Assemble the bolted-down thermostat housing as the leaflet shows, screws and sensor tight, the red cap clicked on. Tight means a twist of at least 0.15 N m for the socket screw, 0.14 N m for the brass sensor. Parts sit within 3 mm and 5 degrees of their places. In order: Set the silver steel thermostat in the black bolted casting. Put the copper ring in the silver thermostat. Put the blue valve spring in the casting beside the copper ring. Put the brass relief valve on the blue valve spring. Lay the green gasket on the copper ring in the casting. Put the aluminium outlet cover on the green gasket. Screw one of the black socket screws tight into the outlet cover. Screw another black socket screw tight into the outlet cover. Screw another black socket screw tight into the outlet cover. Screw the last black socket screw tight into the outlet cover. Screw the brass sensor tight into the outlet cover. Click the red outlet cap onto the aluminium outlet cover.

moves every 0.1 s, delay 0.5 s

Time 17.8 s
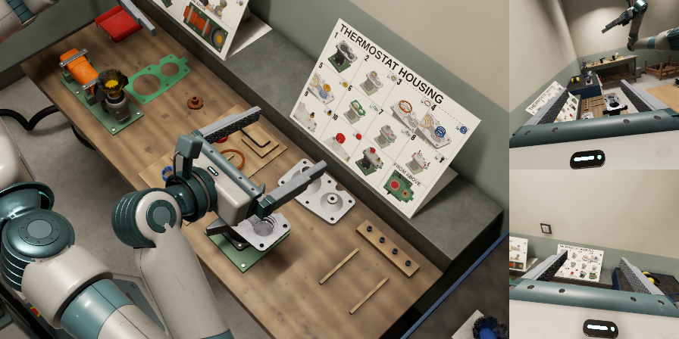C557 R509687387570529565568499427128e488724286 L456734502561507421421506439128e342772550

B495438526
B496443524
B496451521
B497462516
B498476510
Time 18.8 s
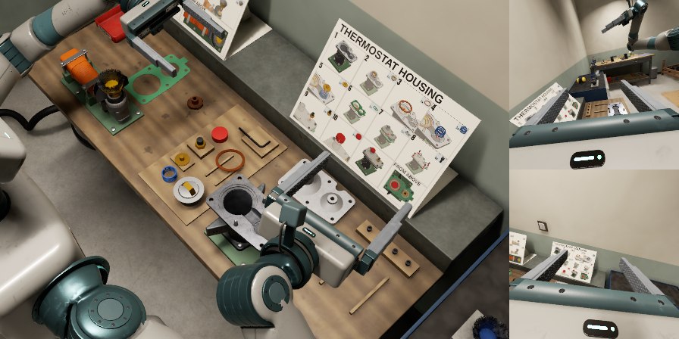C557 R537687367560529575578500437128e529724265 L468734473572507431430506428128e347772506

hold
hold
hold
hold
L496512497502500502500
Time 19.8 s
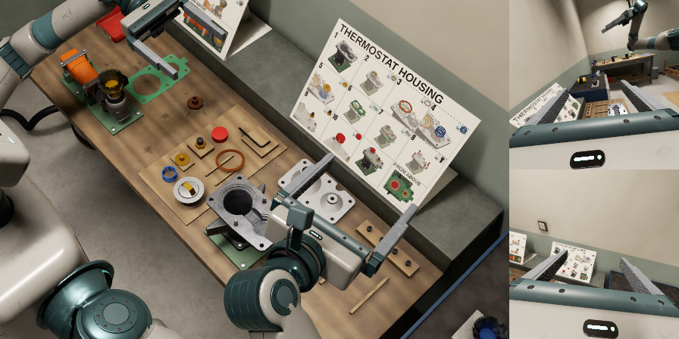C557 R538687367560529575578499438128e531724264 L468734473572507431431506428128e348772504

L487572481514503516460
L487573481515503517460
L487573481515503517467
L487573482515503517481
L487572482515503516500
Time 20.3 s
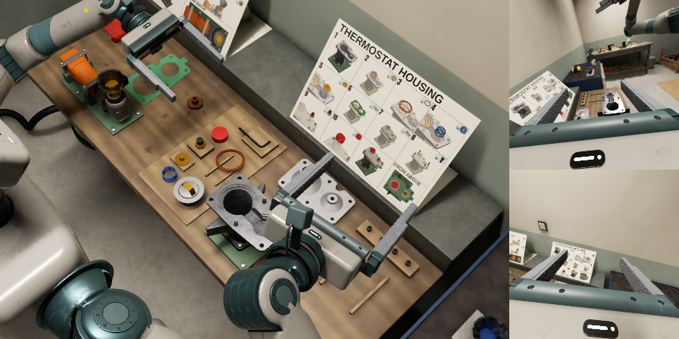C557 R538687367560529575578499438128e531724264 L466753467569523431429505430110e342773502

L487571483515503516500
L487571483515503515500
L487569484514503515500
L488564486513503513500
L490556489511502511500
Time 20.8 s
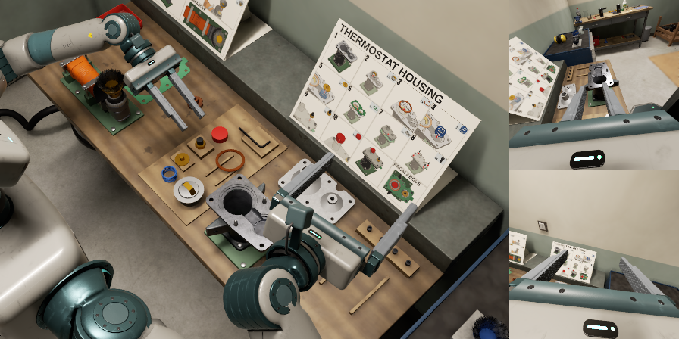C557 R538687367560529575578499438128e531724264 L462780461560548436425503433038e340773502

L492543492508501508500
L494531495506501505500
L496518497
hold
hold
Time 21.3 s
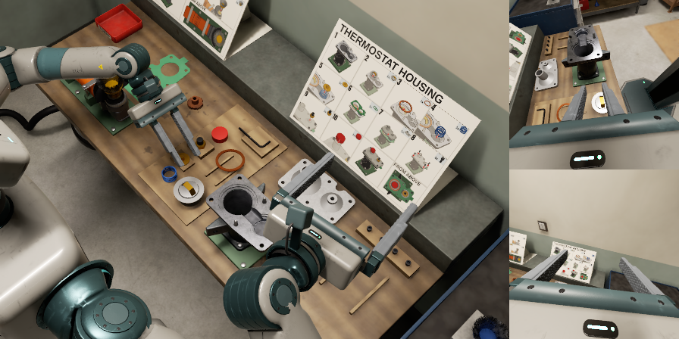C557 R538687367560529575578499438128e531724264 L457808454545570445422501437038e343776501

hold
hold
hold
hold
hold
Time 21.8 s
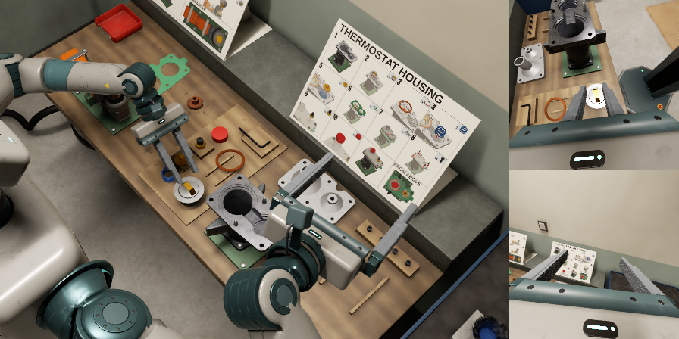C557 R538687367560529575578499438128e531724264 L455821452539578450421500438038e345779499

hold
L499498500
hold
L498498499
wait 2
L499499500
hold
L500504499500499500500
L500514497500496500500
L500522496500495500500
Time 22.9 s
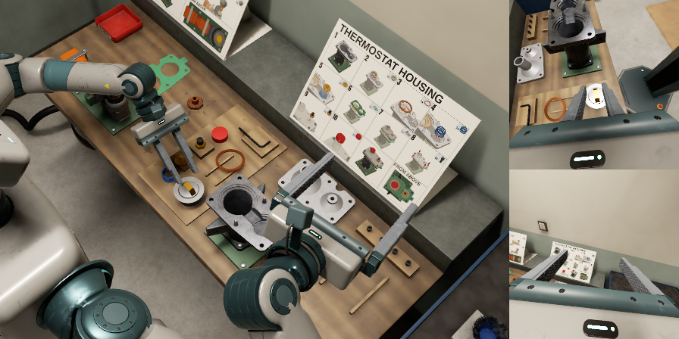C557 R538687367560529575578499438128e531724264 L455820452539578451421500438038e345779499

L500526496500495500500
L500524497
L500521498
L499516499
hold
hold
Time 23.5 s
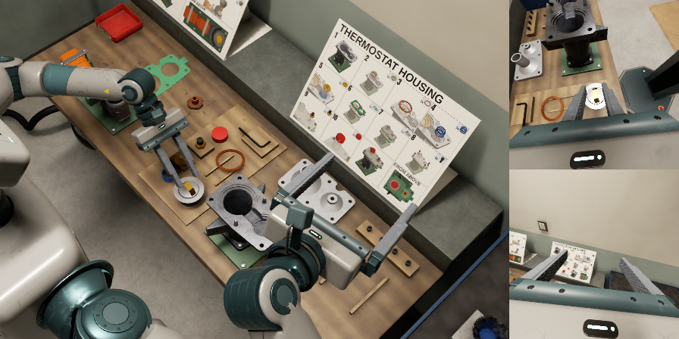C557 R538687367560529575578499438128e531724264 L455825451540578452424500436038e345781498

hold
hold
L499499500500500500469
hold
hold
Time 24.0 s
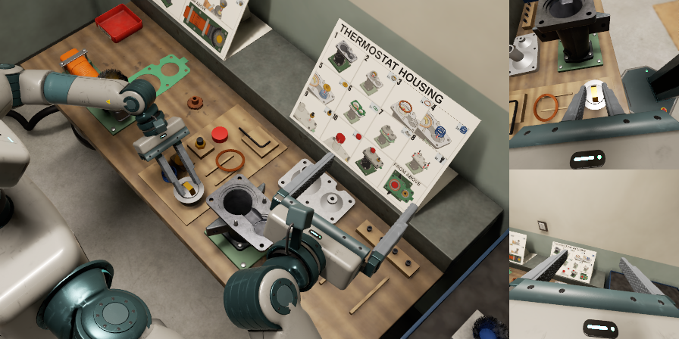C557 R538687367560529575578499438128e531724264 L455832451541578453425500434038e344784496

hold
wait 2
L499487500
L500473500
L502457500
L505447498
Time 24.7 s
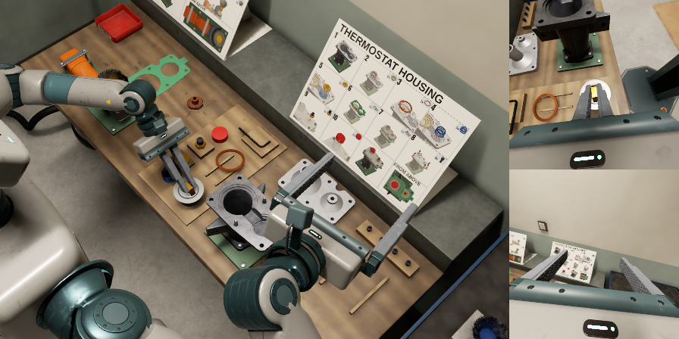C557 R538687367560529575578499438128e531724264 L455832451541578453425500434013e344785496

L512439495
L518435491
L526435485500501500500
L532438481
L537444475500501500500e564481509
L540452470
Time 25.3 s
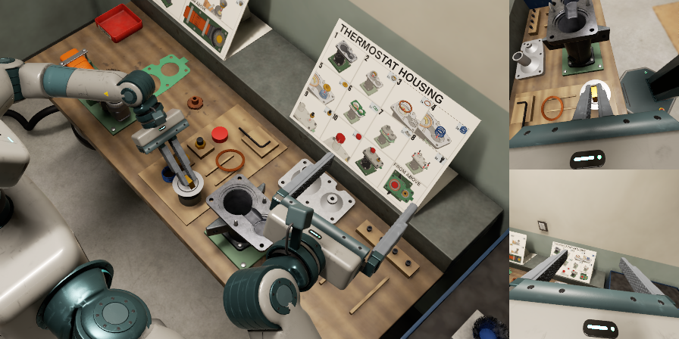C557 R538687367560529575578499438128e531724264 L457819451542578453425500434013e347779499

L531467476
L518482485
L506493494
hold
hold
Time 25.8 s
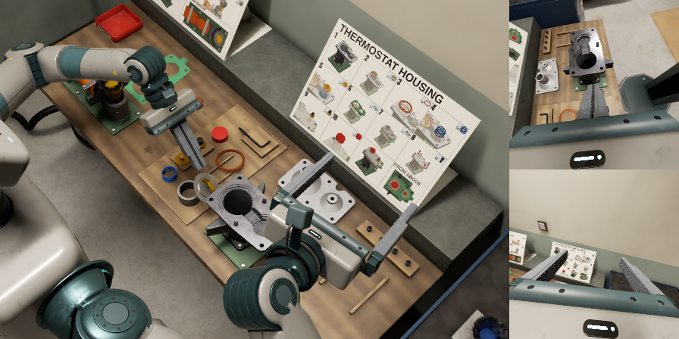C557 R538687367560529575578499438128e531724264 L468795444541578453425500434004e369772503

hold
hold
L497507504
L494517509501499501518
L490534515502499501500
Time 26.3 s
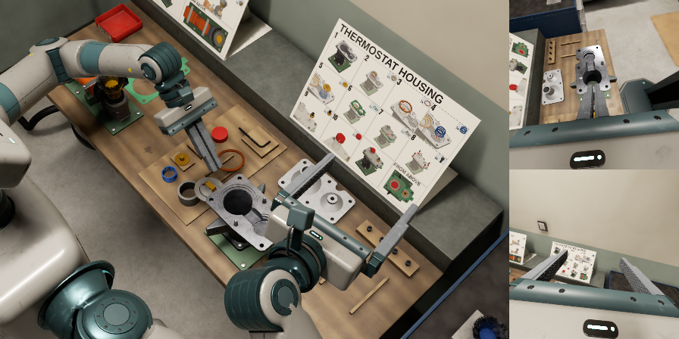C557 R538687367560529575578499438128e531724264 L475789439541578453424500435004e376771503

L489547518503498502516
L488558519504498502500
L489561518504498502500
L490558516504498502500
L491551513503498501500
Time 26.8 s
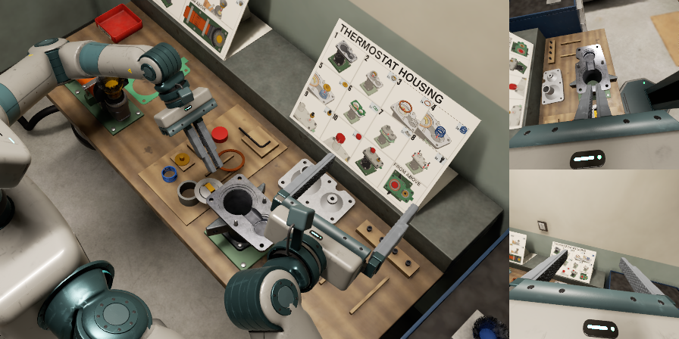C557 R538687367560529575578499438128e531724264 L474792440541578453425500434022e374772503

L493539509503498501500
L495528506
L497516503
hold
hold
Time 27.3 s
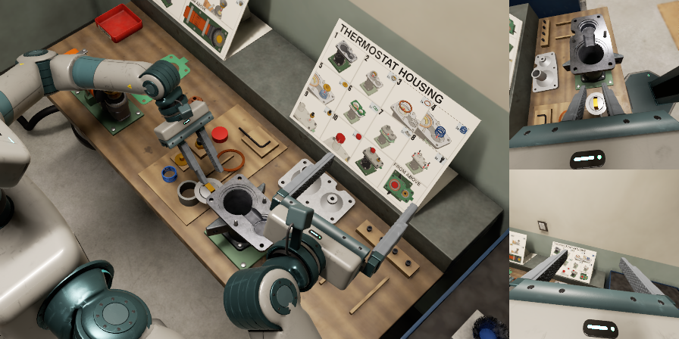C557 R538687367560529575578499438128e531724264 L471812447540581457426501433038e366779500

hold
hold
hold
hold
L499504501497502501500
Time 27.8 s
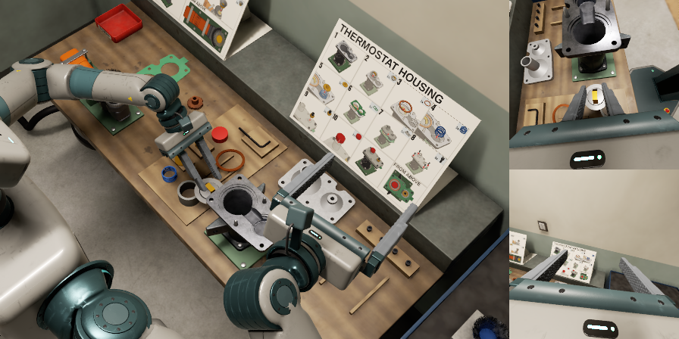C557 R538687367560529575578499438128e531724264 L469824449540583460427502431038e362783498

L499509502493504502500
L499515503492505503500
L499519503492504502500
L499520502495503501500
L499519500
L499513500
L498507499
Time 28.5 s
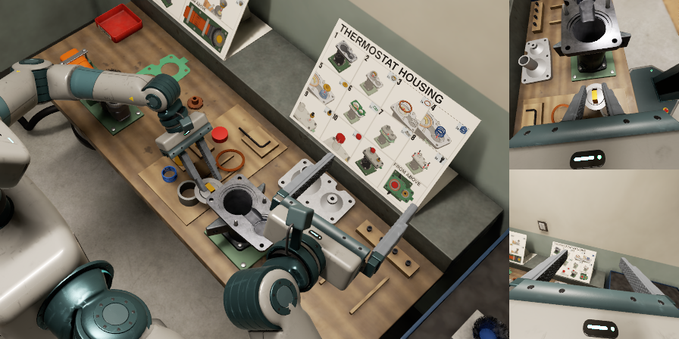C557 R538687367560529575578499438128e531724264 L469825449538582457426499433038e362783498

hold
hold
hold
L499499500500500500469
hold
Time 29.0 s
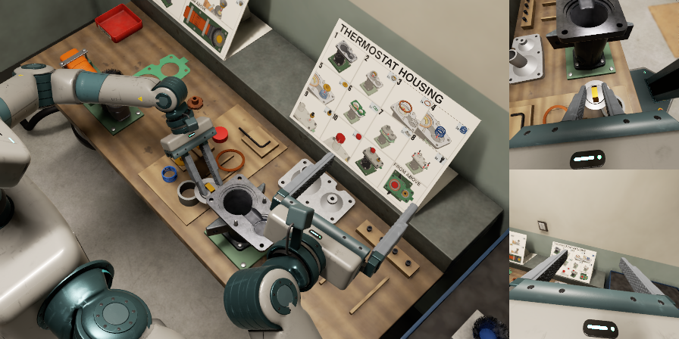C557 R538687367560529575578499438128e531724264 L470833450534580450423493436038e362786496

hold
hold
hold
hold
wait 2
L499488500
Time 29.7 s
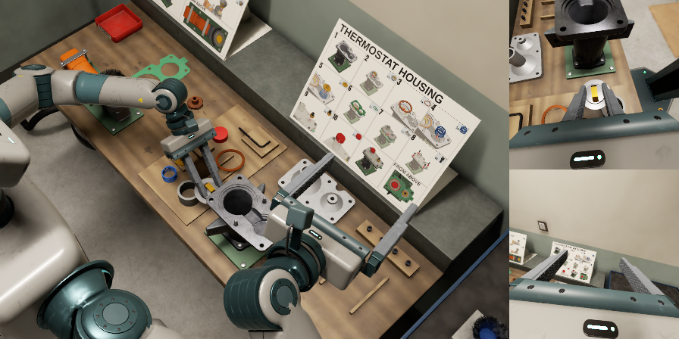C557 R538687367560529575578499438128e531724264 L469833450534580450424493436020e362786496

L499475500
L499459500
L499448499
L501439498500500499500
L502434496500499498500
L505432492500499497500
L510432487500499496500
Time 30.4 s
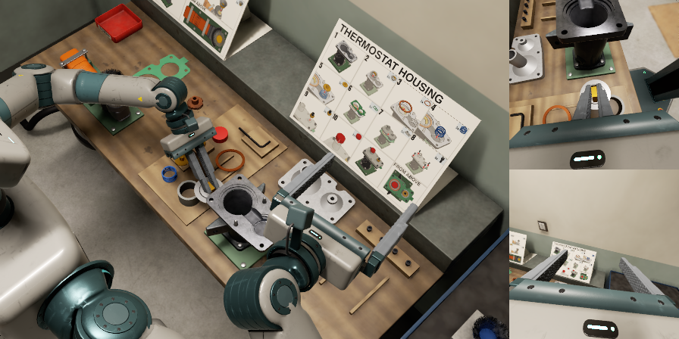C557 R538687367560529575578499438128e531724264 L469829450534580450424493436013e363784497

L517438477500499496500
L525448467500499496500
L532463457500499496500
L537478452501499496500
L534493454
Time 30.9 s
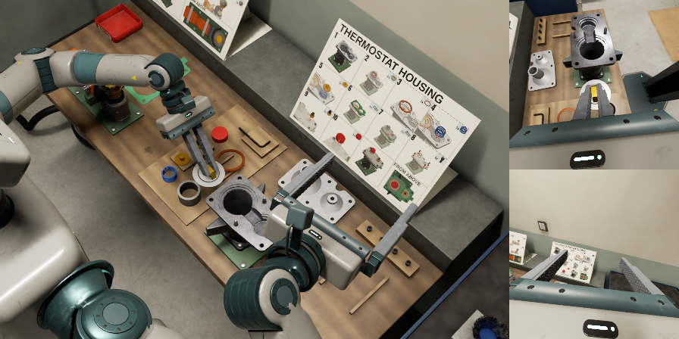C557 R538687367560529575578499438128e531724264 L471805449537579451424495435013e368774503

L529505461500499498500
L518517474
L508527487
L501528496
L499524499
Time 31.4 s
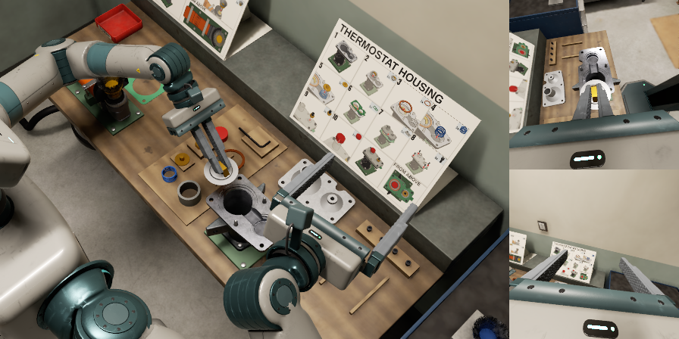C557 R538687367560529575578499438128e531724264 L480789436541578452425498434013e382771502

L498516500
hold
hold
hold
hold
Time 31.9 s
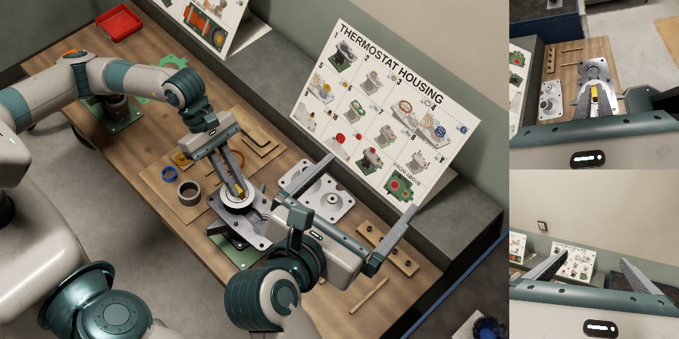C557 R538687367560529575578499438128e531724264 L488796426542577452425499433013e391776496

hold
hold
hold
hold
hold
hold
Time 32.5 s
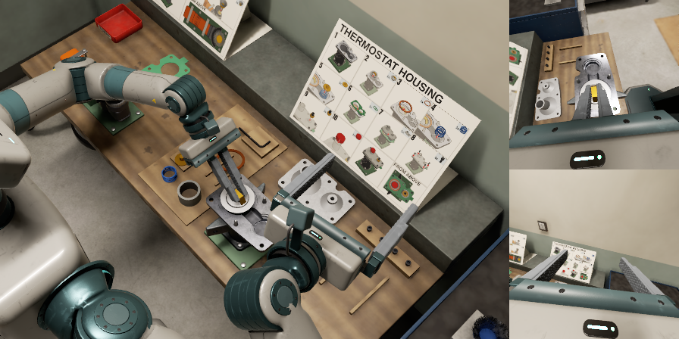C557 R538687367560529575578499438128e531724264 L488800426542577452425500433013e389778495

L498502500
L498505499501500499500
L498508499
L499507499
L499506500
L499505500
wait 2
L498500500
hold
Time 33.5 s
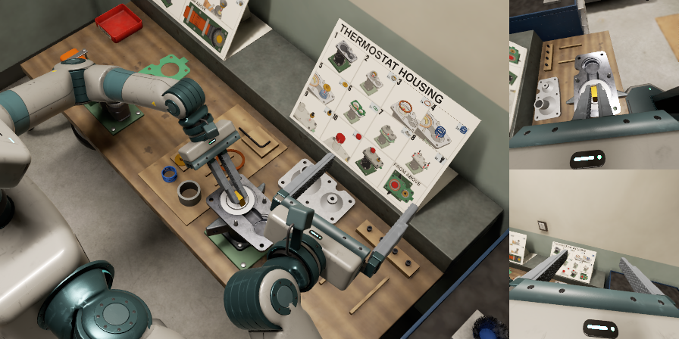C557 R538687367560529575578499438128e531724264 L488802426543577453425501433013e389779495

hold
hold
L499499500500500500519
hold
hold
hold
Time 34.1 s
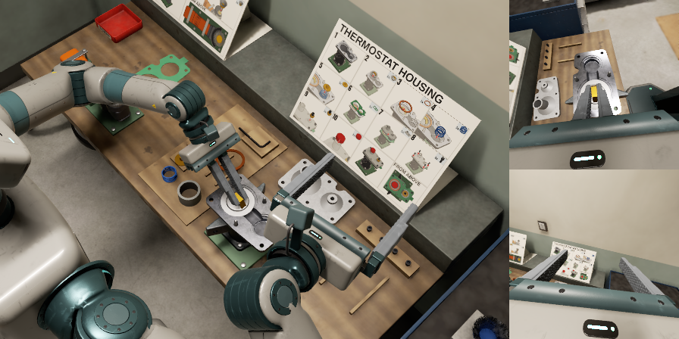C557 R538687367560529575578499438128e531724264 L488804426543577453425501433013e388780494

L497493502
L496482505
L493475518499496499506
L490476536499490499500
L487487553499482499518
L486502563499475499500
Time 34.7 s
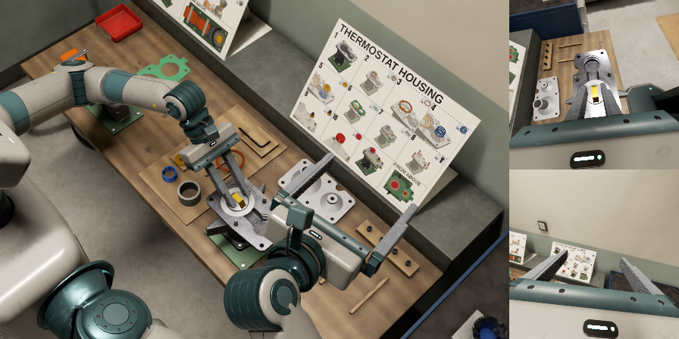C557 R538687367560529575578499438128e531724264 L488804426543577453425501433032e388780494

L488517565499471499516
L490529563499468499500
L492538559500467499516
L493544556500466499500
L494548552500467498500
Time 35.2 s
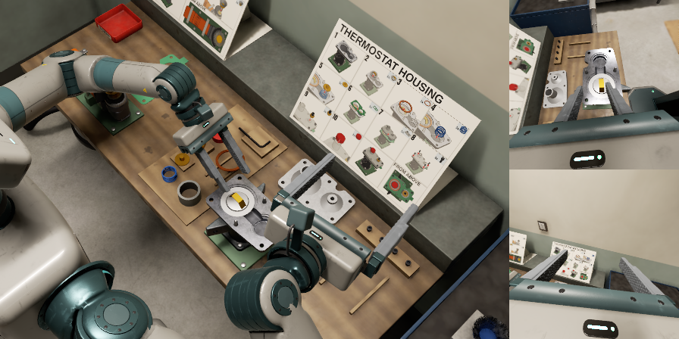C557 R538687367560529575578499438128e531724264 L486797437549577458434501425056e383776499

L495552549500467498500
L496553544501470498500
L496550537501474499500
L497543528501481499503
L498533518
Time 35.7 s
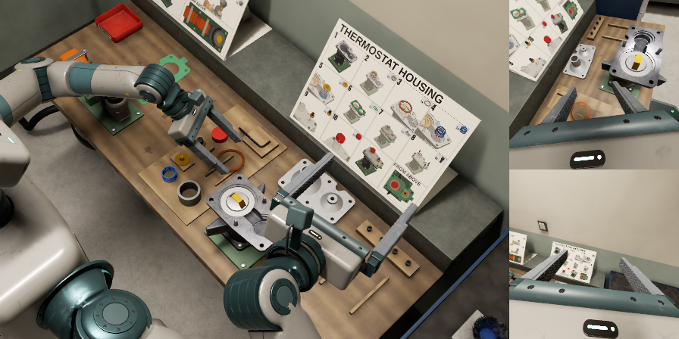C557 R538687367560529575578499438128e531724264 L483810462563576481472500404088e364782498

L499522510501494500500
L499512505
hold
hold
hold
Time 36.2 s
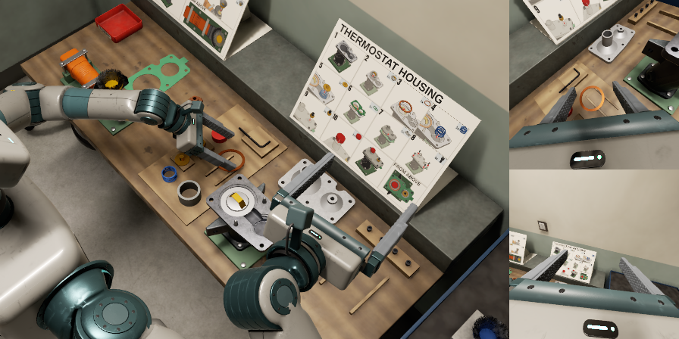C557 R538687367560529575578499438128e531724264 L482830478566575505508500400091e355795488

hold
L499502501495500499500
L499504502491500499500
L499507504487501500500
L499508504486501500500
L499510505488501500500
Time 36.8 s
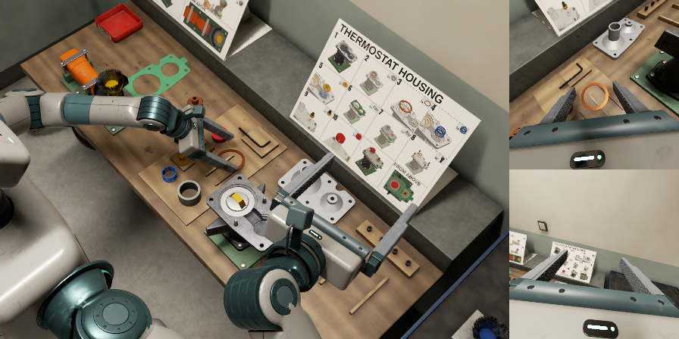C557 R538687367560529575578499438128e531724264 L482834479566575507510501401091e355797487

L499511503491500499500
L499511501e499499501
L499511500
L499508500499500500500
hold
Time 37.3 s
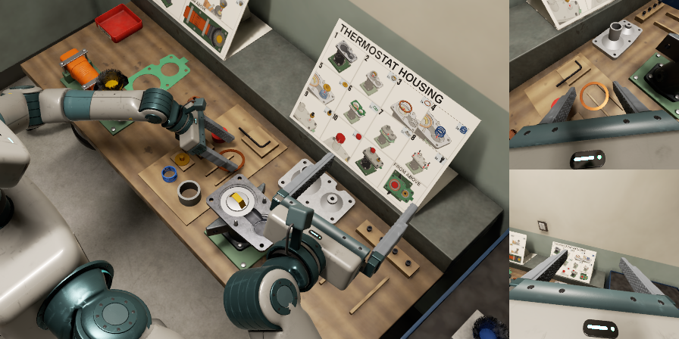C557 R538687367560529575578499438128e531724264 L483836480566575497510487401091e354795488

R498499500
hold
L499499500500500500479
hold
hold
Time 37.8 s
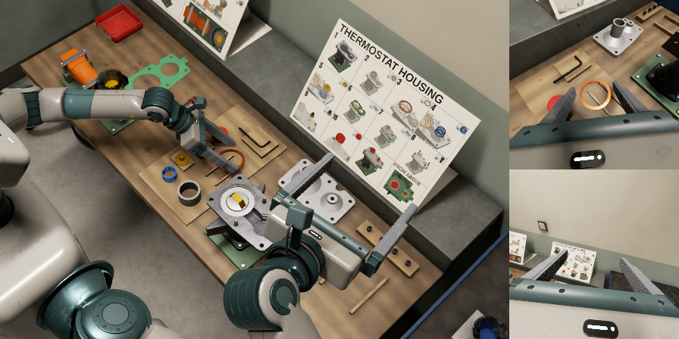C557 R538687367560529575578499438128e531724264 L483841481566575492510481402091e353795488

hold
hold
hold
L499499499500500500520
hold
hold
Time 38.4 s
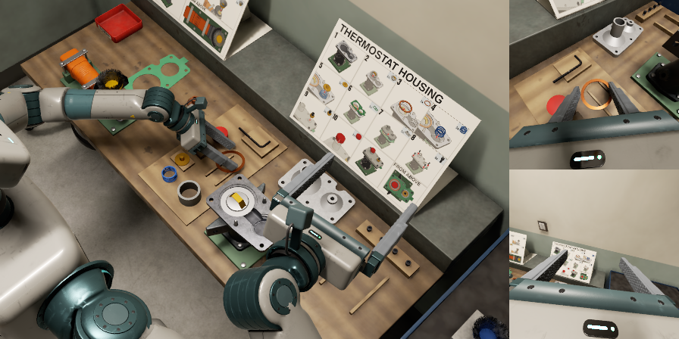C557 R538687367560529575578499438128e531724264 L483841481566575492510481402070e353795489

hold
L498496501500498500500
L498489501500494501500
L498486501500487502500
L499488501500478504500
L499493502500471506500
L499495502500467507500
L499496502500465507500
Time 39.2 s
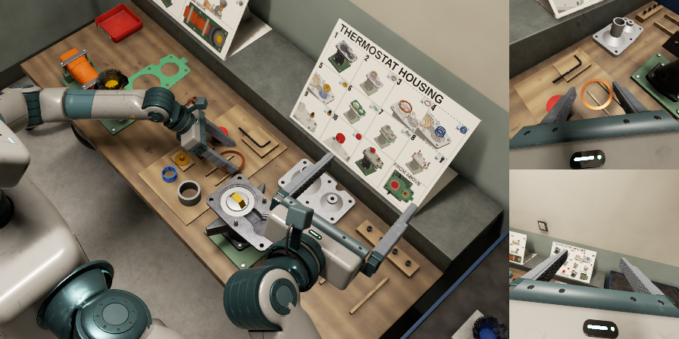C557 R538687367560529575578499438128e531724264 L483841481566575492510481402090e353795488

L498497501500464507500
L497498501500465506500e541517476
L497499500500468506500e540499495
L497499500500473505500e535486510
L497500500500480504500e528480516
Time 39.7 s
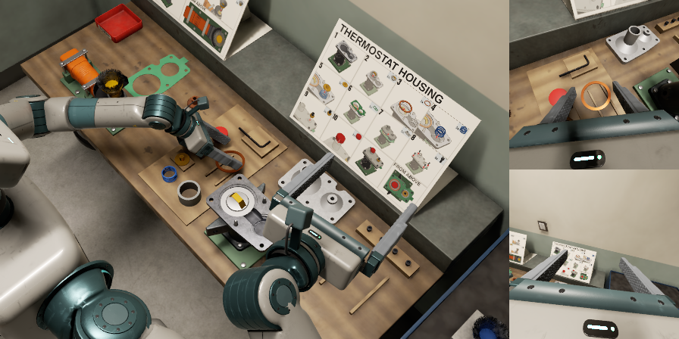C557 R537687367560529575578499438128e531724264 L483837481561579510538482409090e358801483

L497501501500487503500e519485513
L497500501500493502500
L498499500
hold
hold
